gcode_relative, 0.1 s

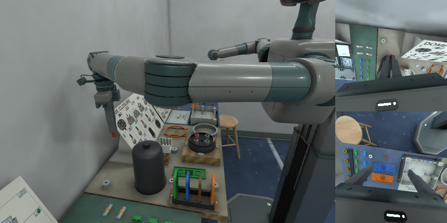R 351 -604 169, 0 0 -100, 0 100 0, 128. L 735 237 254, 1 0 -100, 27 -96 0, 6. Base. Camera 373 785 601, 22 -88 -41, -97 -22 -4

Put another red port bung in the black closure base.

T2 G91 G1 X-20.2 Y-11.4 Z3.3 A0.0 B0.2 C1.9 S0.0
